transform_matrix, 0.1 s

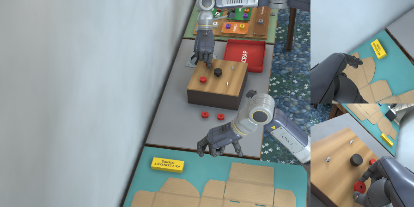R 585 -170 98, 0 0 -100, -4 100 0, 11, tips 16 29 124, 15 65 125, 7 45 62, -10 42 56, -22 42 51. L 501 357 163, 0 0 -100, -100 0 0, 96, tips 15 12 123, 23 -106 124, 6 -106 125, -10 -40 66, -21 -39 60. Base. Camera 424 1342 1288, 19 -71 -67, -98 -17 -10
right matrix: -0.999 -0.044 0.000 0.585 -0.044 0.999 0.000 -0.170 0.000 0.000 -1.000 0.098; gripper: 0.011; thumb: 0.016 0.029 0.124; index: 0.015 0.065 0.125; middle: 0.007 0.045 0.062; ring: -0.010 0.042 0.056; little: -0.022 0.042 0.051
left matrix: 0.000 -1.000 -0.001 0.501 -1.000 0.000 0.000 0.357 0.000 0.001 -1.000 0.163; gripper: 0.096; thumb: 0.015 0.012 0.123; index: 0.023 -0.106 0.124; middle: 0.006 -0.106 0.125; ring: -0.010 -0.040 0.066; little: -0.021 -0.039 0.060
base: 0.000 0.000 0.000

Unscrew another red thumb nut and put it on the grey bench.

right matrix: -0.920 -0.391 -0.001 0.585 -0.391 0.920 0.000 -0.170 0.001 0.000 -1.000 0.098; gripper: 0.000; thumb: 0.016 0.031 0.124; index: 0.015 0.063 0.125; middle: 0.007 0.044 0.063; ring: -0.011 0.042 0.056; little: -0.022 0.041 0.051
left matrix: 0.000 -1.000 -0.002 0.501 -1.000 0.000 -0.002 0.358 0.002 0.002 -1.000 0.163; ring: -0.010 -0.040 0.067; little: -0.022 -0.039 0.060
